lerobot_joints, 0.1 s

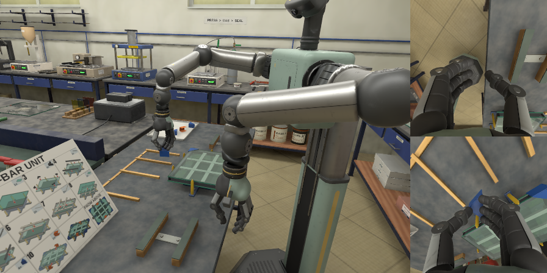R joints 99 25 -113 82 -72 11 -64, 595 -162 988, 0 0 -100, -85 -53 0, 12, tips 0 -20 145, 23 9 147, 0 9 147, -23 9 147. L joints 111 71 -123 121 -76 -1 -70, 409 375 990, -1 1 -100, 88 -48 -1, 22, tips 0 21 145, 23 -19 147, 0 -19 146, -23 -18 146. Torso joints 824. Base. Camera 576 930 1456, -15 -92 -36, -99 14 3
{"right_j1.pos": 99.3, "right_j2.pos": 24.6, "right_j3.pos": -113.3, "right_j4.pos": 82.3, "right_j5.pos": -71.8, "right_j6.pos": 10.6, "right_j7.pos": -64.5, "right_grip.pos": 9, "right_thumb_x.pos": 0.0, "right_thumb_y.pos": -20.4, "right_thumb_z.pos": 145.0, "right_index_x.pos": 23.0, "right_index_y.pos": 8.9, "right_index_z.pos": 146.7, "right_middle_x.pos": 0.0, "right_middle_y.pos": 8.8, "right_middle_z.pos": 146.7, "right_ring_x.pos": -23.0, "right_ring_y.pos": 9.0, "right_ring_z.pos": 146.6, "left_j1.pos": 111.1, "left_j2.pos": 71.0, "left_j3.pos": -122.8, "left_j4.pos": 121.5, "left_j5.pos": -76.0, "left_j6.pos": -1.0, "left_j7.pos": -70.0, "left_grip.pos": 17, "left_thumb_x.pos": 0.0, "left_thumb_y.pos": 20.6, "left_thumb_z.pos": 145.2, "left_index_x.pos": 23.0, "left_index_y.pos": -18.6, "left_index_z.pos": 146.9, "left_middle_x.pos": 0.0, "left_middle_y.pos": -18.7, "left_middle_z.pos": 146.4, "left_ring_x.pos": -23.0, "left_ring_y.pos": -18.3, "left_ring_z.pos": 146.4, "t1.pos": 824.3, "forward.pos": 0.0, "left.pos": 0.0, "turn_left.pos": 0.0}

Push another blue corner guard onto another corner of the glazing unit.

{"right_j1.pos": 99.6, "right_j2.pos": 16.5, "right_j3.pos": -113.8, "right_j4.pos": 78.8, "right_j5.pos": -70.5, "right_j6.pos": 12.9, "right_j7.pos": -55.5, "right_grip.pos": 0, "right_thumb_x.pos": 0.0, "right_thumb_y.pos": 6.6, "right_thumb_z.pos": 131.4, "right_index_x.pos": 23.0, "right_index_y.pos": -5.0, "right_index_z.pos": 139.9, "right_middle_x.pos": 0.0, "right_middle_y.pos": -4.8, "right_middle_z.pos": 139.8, "right_ring_x.pos": -23.0, "right_ring_y.pos": -4.8, "right_ring_z.pos": 139.8, "left_j1.pos": 111.2, "left_j2.pos": 71.2, "left_j3.pos": -122.8, "left_j4.pos": 121.6, "left_j5.pos": -76.1, "left_j6.pos": -0.9, "left_j7.pos": -70.0, "left_grip.pos": 17, "left_thumb_x.pos": 0.0, "left_thumb_y.pos": 20.1, "left_thumb_z.pos": 144.4, "left_index_x.pos": 23.0, "left_index_y.pos": -18.1, "left_index_z.pos": 146.2, "left_middle_x.pos": 0.0, "left_middle_y.pos": -19.1, "left_middle_z.pos": 146.5, "left_ring_x.pos": -23.0, "left_ring_y.pos": -18.6, "left_ring_z.pos": 146.5, "t1.pos": 823.4, "forward.pos": 0.0, "left.pos": 0.1, "turn_left.pos": 0.0}
